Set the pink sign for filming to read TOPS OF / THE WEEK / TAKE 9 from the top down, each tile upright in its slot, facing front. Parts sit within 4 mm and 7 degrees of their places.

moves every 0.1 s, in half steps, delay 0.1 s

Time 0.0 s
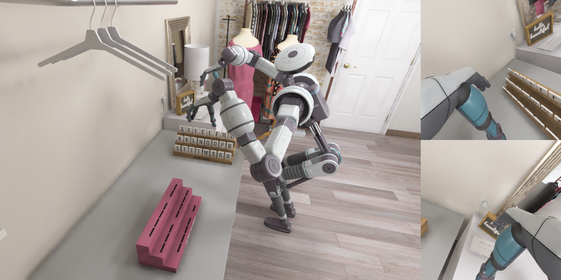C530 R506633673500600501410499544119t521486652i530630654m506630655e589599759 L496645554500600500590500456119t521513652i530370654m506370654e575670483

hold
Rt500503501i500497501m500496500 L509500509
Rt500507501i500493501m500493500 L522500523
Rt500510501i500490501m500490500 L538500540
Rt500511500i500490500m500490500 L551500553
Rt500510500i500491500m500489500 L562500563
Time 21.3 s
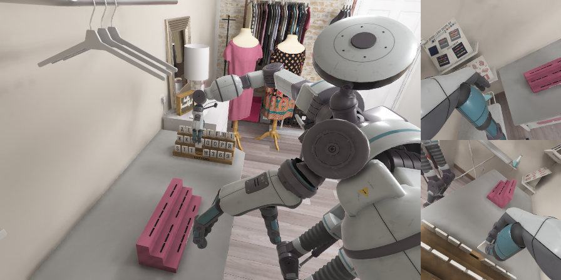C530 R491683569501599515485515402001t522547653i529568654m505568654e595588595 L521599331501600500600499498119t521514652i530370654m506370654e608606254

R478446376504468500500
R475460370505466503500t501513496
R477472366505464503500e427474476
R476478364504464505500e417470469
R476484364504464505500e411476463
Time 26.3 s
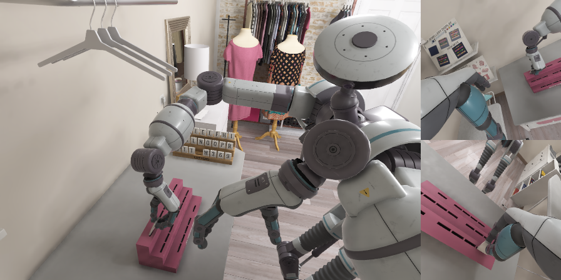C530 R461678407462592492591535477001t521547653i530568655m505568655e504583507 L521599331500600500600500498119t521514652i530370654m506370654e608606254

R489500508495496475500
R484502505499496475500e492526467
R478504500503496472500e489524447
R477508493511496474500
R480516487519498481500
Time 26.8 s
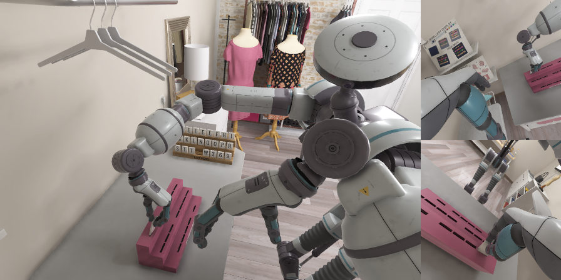C530 R458679409486598490597512480001t521547653i530568655m505568654e503591502 L521599331500600500600500498119t521514652i530370654m506370654e608606254

R485514485519500490500
R490516488516500495500
hold
hold
hold
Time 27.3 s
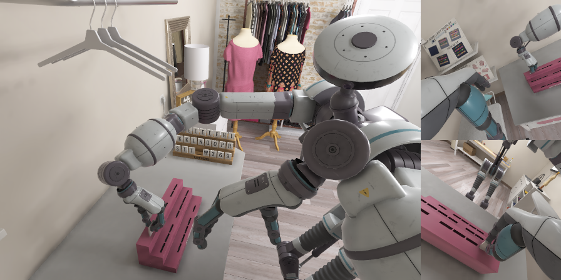C530 R456682406494600502598506482001t521547653i530568655m505568654e501595485 L521599331500600500600500498119t521514652i530370654m506370654e608606254

R500502500i500490496
hold
hold
R498502499t500506498i499495498m501497499
R496500500t500501500i500501500m500499500
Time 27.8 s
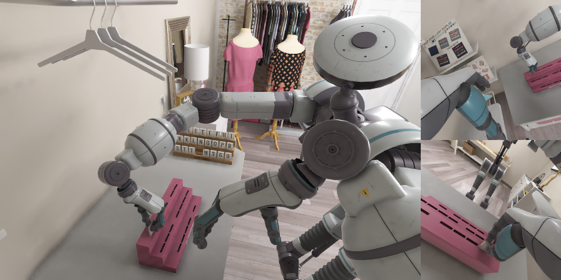C530 R456682406493600502598507482001t521546653i530567654m505568654e501595486 L521599331500600500600500498119t521514652i530370654m506370654e608606254

Rt501500500m500501500
Rt500499500i500501500
Ri500501500m500501500
Rt500499500i500501500m500501500
R500498500t500496500i500506500m500505500
R502492501t500492500i500509500m500509500
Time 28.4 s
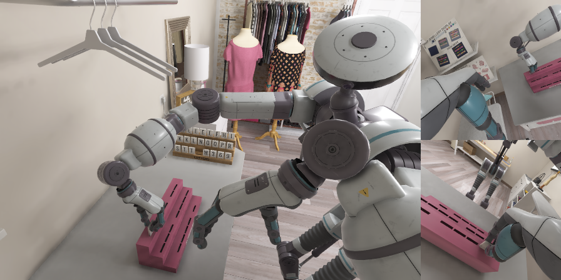C530 R455682406493600502598507482006t521544653i530570655m505570655e501595485 L521599331500600500600500498119t521514652i530370654m506370654e608606254

R503476499i500509500m500509500
R506462505500502500500i500505500e500472513
R513464531500508500500e503468547
R519472564500516500500e510470586
R527486597500524500500e520480623
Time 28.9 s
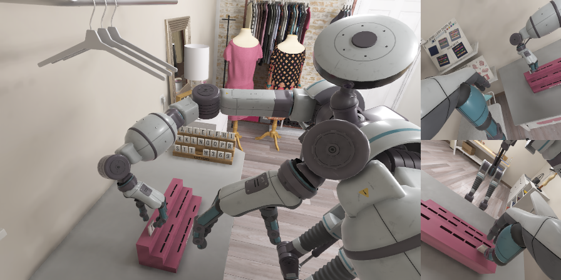C530 R457675408493600503598507480023t521536653i530580654m505580655e501590490 L521599330500600500600500498119t521514652i530370654m506370654e608606254

R531486615500530500500e531478640
R535490628500534500500e544480651
R538494632500534500500e554484649
R539496633500534500500e564484646
R537496634500534500500e570488635
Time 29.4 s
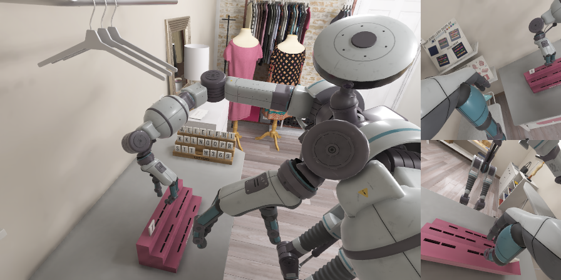C530 R465673437492600505589509456023t521536653i530580654m505580655e510585525 L521599331500600501600500498119t521514652i530370654m506370654e608606254

R537498634500534500500e578488628
R537500634501534498500e587496624
R537498634500534500500e593492616
R539500633501534498500e596496606
R538498632502534501500e601494597
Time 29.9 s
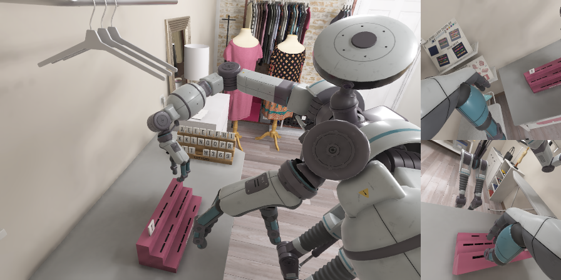C530 R474672472493600507572510431023t521536653i530580654m505580655e531582558 L521599331500600501600500498119t521514652i530370654m506370654e608606254

R538500632503534499500e606502591
R537500634502534501500e610504584
R538502632501534498500e614508577
R538500632501534498500e614508568
R535498633502534501500e612508558
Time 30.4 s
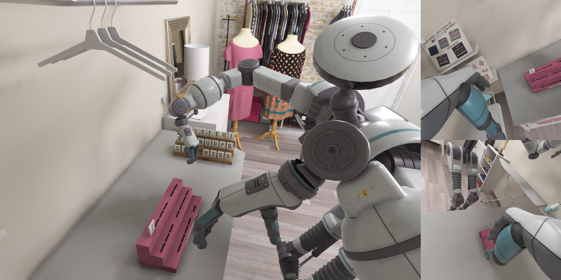C530 R484672506495599510547511412023t521536653i530580654m505580655e559582581 L521599331500600501600500498119t521514652i530370654m506370654e608606254

R538502632503534499500e609510550
R536500631502534501500e605510541
R538506632503534499500e602512534
R537506634503534499500e603514528
R538512632503534499500e592518523
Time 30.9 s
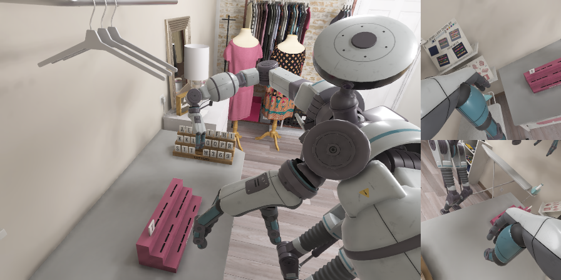C530 R494672540498599511518512402023t521536653i530580654m505580655e587585593 L521599331500600500600500498119t521514652i530370654m506370654e608606254

R536512631504534500500e584514516
R535520624503532499500
R530520612502530501500
R527530592503524499500
R520534571503518499500
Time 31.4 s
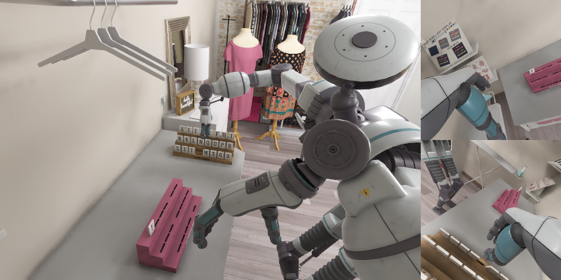C530 R503676573502599512489512401023t521536653i530580654m505580655e608589597 L521599331500600500600500498119t521514652i530370654m506370654e608606254

R511536544502512501500
R506534523502506501500
R503522508
R499508502
hold
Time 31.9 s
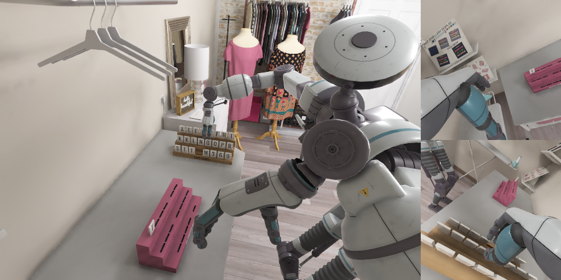C530 R506685584503599513479513403023t521536653i530580654m505580655e611590597 L521599331500600500600500498119t521514652i530370654m506370654e608606254

hold
R500516504t500502500i500499500m501497500
R499532506t500506500i500495500m501494500
R499538506m500494500
R498532504t500505500i500495500m500494500
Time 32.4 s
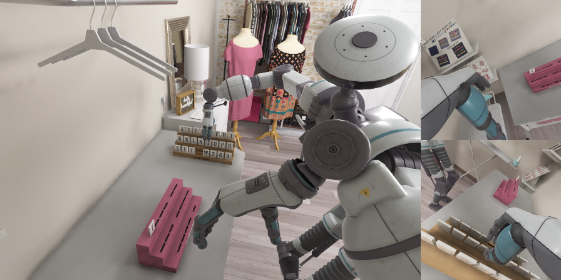C530 R506688584503599513480514403019t521538653i530578655m506577655e610591597 L521599331500600500600500498119t521514652i530370654m506370654e608606254

R501524503t500505500i500495500m500494500
R501516503t500504500i500495500m500494500
Rt500505500i500495500m500494500
Rt500500499i500495500m500499499
Ri500495500
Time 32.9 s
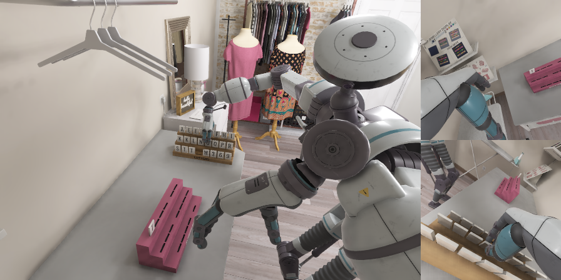C530 R506693585503599513480514403004t521544654i530570655m506569655e607591597 L521599331500600500600500498119t521514652i530370654m506370654e608606254

Rt500505499i500498499m500497499
Rt501511498i500497498m500495499
Rt502517496i500494497m500494498
Rt502516495i499492497m500493497
hold
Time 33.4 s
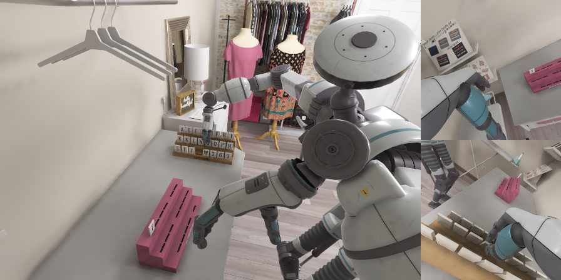C530 R506693585503599513480514403002t521546653i530568654m506568655e608591597 L521599331500600500600500498119t521514652i530370654m506370654e608606254

hold
R500494500i500491497
R500488500
R500482500
R500476500
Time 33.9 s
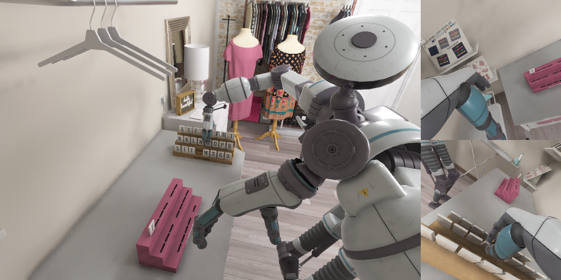C530 R506692585503599513480513403001t521546653i530568655m505568655e608591597 L521599331501600500600499498119t521514652i530370654m506370654e608606254

R499466497
R497456492
R494446477500494500500
R489438456502488501500
R482440426504480500500
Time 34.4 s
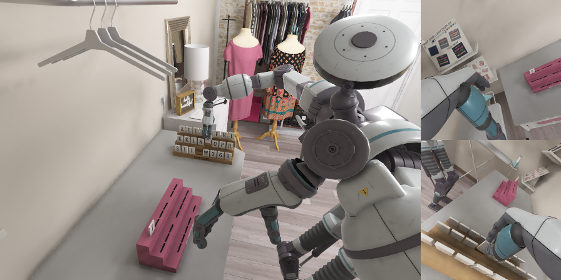C530 R506683583502599513481513403001t522547653i530569655m505567655e611590597 L521599331500600500600500498119t521514652i530370654m506370654e608606254

R475448400506474501500
R468460378505468503500t501513495m501493496e446486495
R468472366505466503500e432480492
R466478361504464505500e421476486
R466486361504464505500e411478481
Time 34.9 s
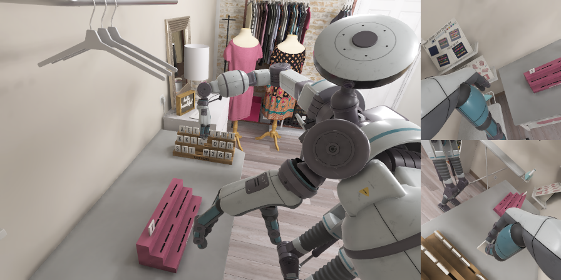C530 R499670557496598518504518402001t522547653i530568655m505567655e602587596 L521599331501600500600499498119t521514652i530370654m506370654e608606254

R466490361504462505500e405480476
R466496361504462505500e397482469
R466498361502464505500e396480462
R468498362502464505500e396482458
R468498362501464507500e391480446
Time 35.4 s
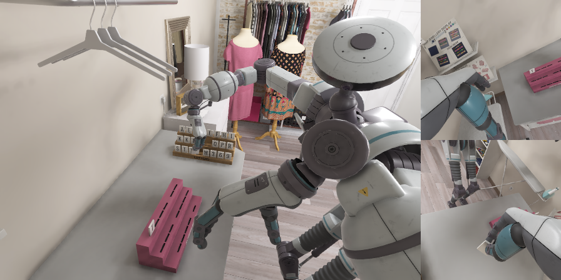C530 R490668521486597520535524409001t522547653i530568655m505567655e576582589 L521599331501600500600499498119t521514652i530370654m506370654e608606254

R470506363502464505500e392488442
R463494362500464509500e394486434
R469506365501462507500e393490424
R465498363500462509500e396490417
R467500364501462507500t500513496m501493497e398492409
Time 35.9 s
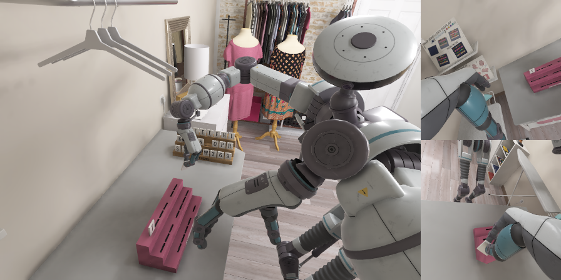C530 R481668486474595515561528426001t522547653i530568655m505567654e548578573 L521599331501600500600499498119t521514652i530370654m506370654e608605254

R469504365501464507500e405500406
R464500364500464509500e413500403
R467506364498464508500e418504397
R468506366498464508500e424508393
R468506371498466508500e433510394
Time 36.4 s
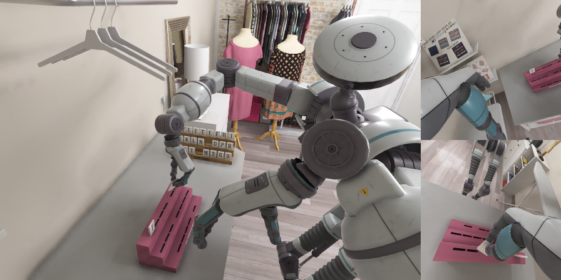C530 R472669450465593506580533450001t521546653i530568655m506567655e523577547 L521599331501600500600499498119t521514652i530370654m506370654e608605254

R471512382498468508500e445512402
R474512401496472507500e455514412
R481520423497478505500e467518429
R488528453498486504500
R495530479
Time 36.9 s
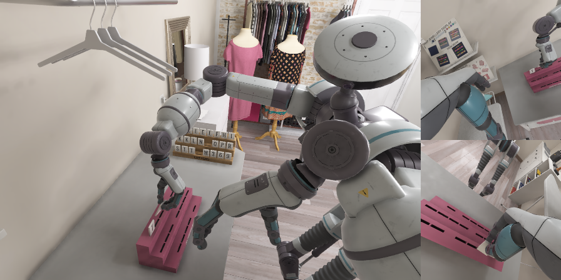C530 R465672421460592495589537472001t521546653i530568655m506567655e510581523 L521599331501600500600499498119t521514652i530370654m506370654e608606254

R499522497
R499508502499500502500
hold
hold
hold
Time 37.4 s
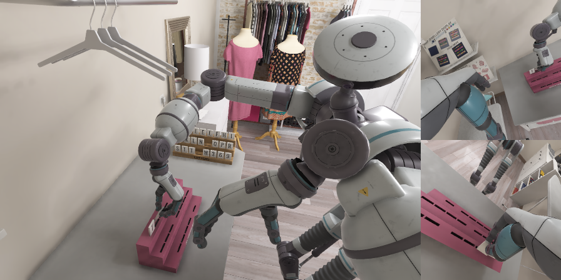C530 R464676419459591493589538474001t521546653i530568655m506567655e508584520 L521599331500600500600500498119t521514652i530370654m506370654e608606254

R503504499501494498500
R503506499504488497500
R503508499
R501508498
R500508500
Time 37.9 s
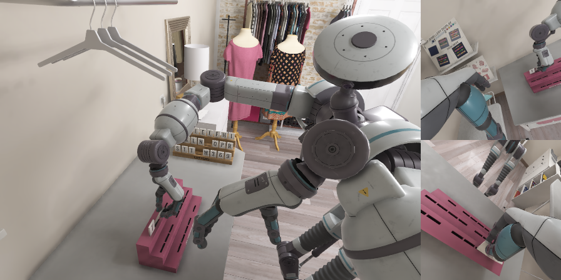C530 R464677418461592492590537479001t521546653i530568655m506567655e508584519 L521599331501600500600499498119t521514652i530370654m506370654e608606254

R500506500
R500506500
R500508500t500512497m500492496
R500508500
R500508500e498496495
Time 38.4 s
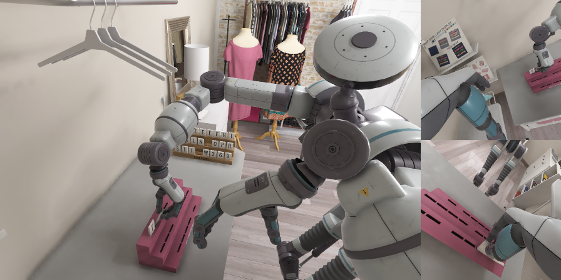C530 R464679418460592492590537479001t521546653i530568655m506567655e508586519 L521599331500600500600500498119t521514652i530370654m506370654e608606254

R500508500e498496495
R500508500
R502502501
hold
hold
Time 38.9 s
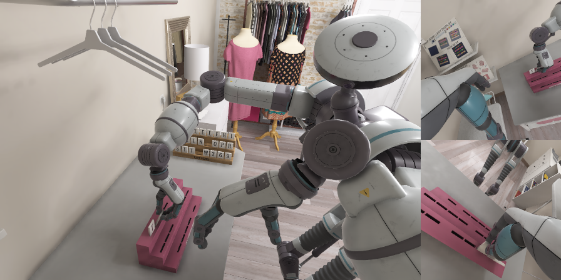C530 R464680418460591492590538479001t521545654i530566654m505567655e508585518 L521599331500600500600500498119t521514652i530370654m506370654e608606254

R500500500
hold
hold
R497498501497496489500
R495496504496494478500
R492496507493496474500t501515495i500494497
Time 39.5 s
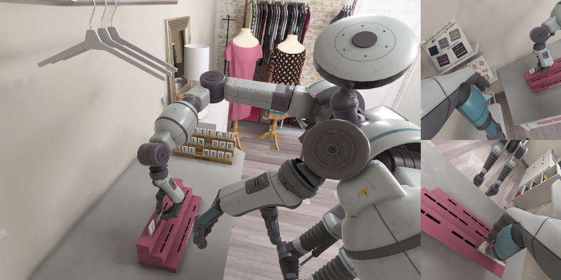C530 R464680418463592491591535480001t521545654i530567654m505566655e508586518 L521599331500600500600500498119t521514652i530370654m506370654e608606254

R489500508495496475500
R483502507498496474500
R479504502503496472500t501513496i499492497
R477510493513498475500
R481516485520498479500e480510413
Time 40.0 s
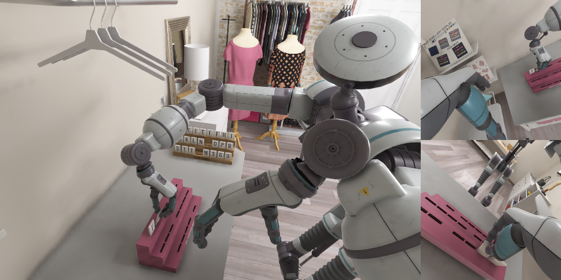C530 R462679420486598488598512483001t521546653i530568654m505566655e506594512 L521599331500600500600500498119t521514652i530370654m506370654e608606254

R486518484520500488500e483502424
R490518488516500495500
hold
hold
R499504502
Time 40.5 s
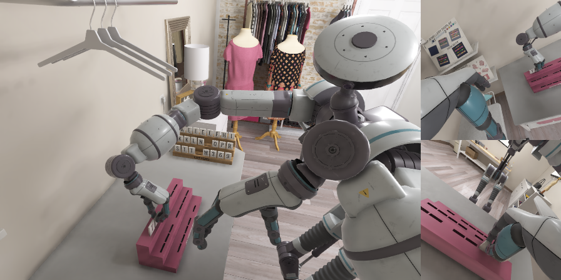C530 R459683417497600500599503485001t521546653i529567654m505566654e502596496 L521599331500600500600500498119t521514652i530370654m506370654e608606254

hold
Rt500510497i500495498m501494497
R497502501t500503499i500498499m500498499
R496502500t500499500i500501500m500501500
hold
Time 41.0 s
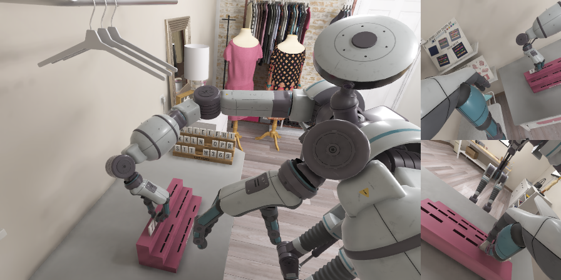C530 R459683417496600501599504485002t521545654i529567654m505566654e502596496 L521599331500600500600500498119t521514652i530370654m506370654e608606254

Ri500501500m500501500
R499502502t500499500i500501500m500501500
Rt500497500i500503500m500503500
R500498500t500494499i500508500m500510500
R500492500t500492499i500510500m500512500
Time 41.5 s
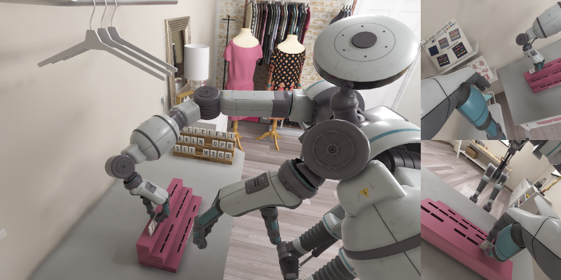C530 R458683418496600501599504484008t521542654i529571654m505570654e502596496 L521599331500600500600500498119t521514652i530370654m506370654e608606254

R503476499t500495500
R507462504500502500500
R518460530500510500500e507472548
R531470563502518501500i500500501e520470591
R540480597502526501500m501500500e535474628
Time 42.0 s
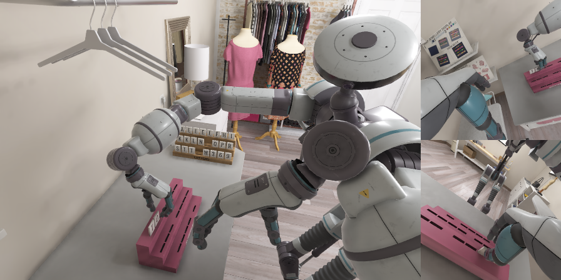C530 R461676421496600501598504480024t521536653i529580654m505580654e503592501 L521599330500600500600500498119t521514652i530370654m506370654e608606254

R548486617499532502500e548478646
R553492629500536500500e562480654
R556492630500538500500e576482654
R558496631500538500500e586488648
R558496631500538500500e595490639
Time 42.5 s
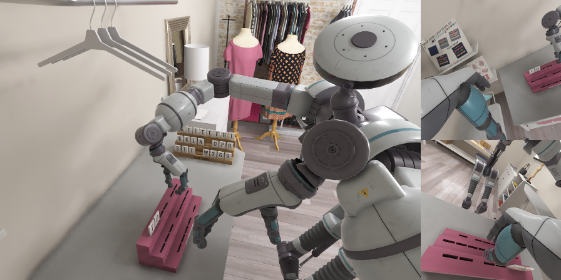C530 R474673452494600503588507452024t521536653i529580655m506580654e516586537 L521599331500600501600500498119t521514652i530370654m506370654e608606254

R558496631500538500500e604492630
R557500633503538499500e611494620
R556500632503538499500e617496610
R555498629502538501500e622498599
R557500629502538501500e630502592
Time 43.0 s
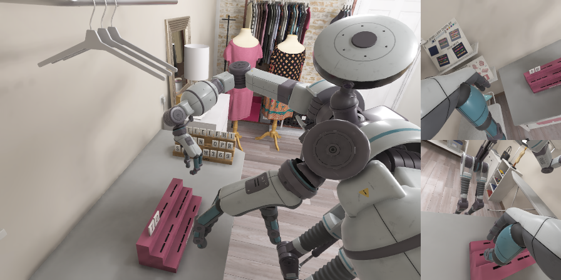C530 R488672485494600506566509426024t521536653i529580655m506580654e543584570 L521599331500600501600500498119t521514652i530370654m506370654e608606254

R556500630502538501500e637506584
R556500630503536499500e637512571
R556500630503536499500e640512561
R555496629502538501500e639508549
R558508631503538499500
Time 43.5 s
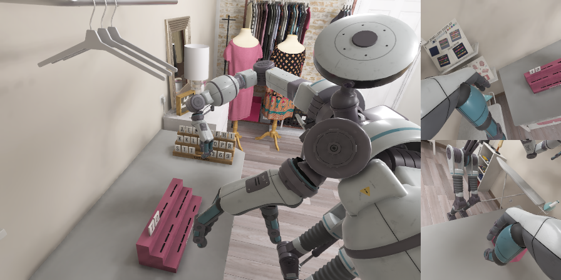C530 R503672519496599509538510408024t521536653i529580655m506580654e579585590 L521599331500600500600500498119t521514652i530370654m506370654e608606254

R555500629503536499500
R556504630503538499500
R556510630504538500500
R555512629504536500500
R552518621503534499500
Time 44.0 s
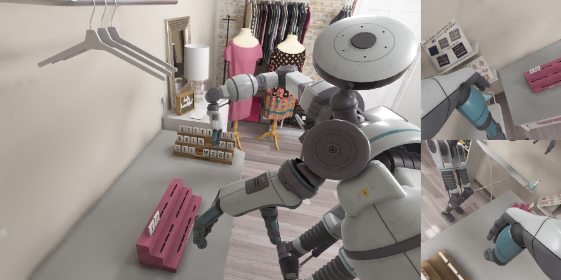C530 R518674553499599512505512401024t521536653i529580655m506580654e615591598 L521599331500600500600500498119t521514652i530370654m506370654e608606254

R546522611503532499500
R540530593503528499500e562512494
R530534572503522499500e544512493
R519538546503512499500
R508534524503506499500
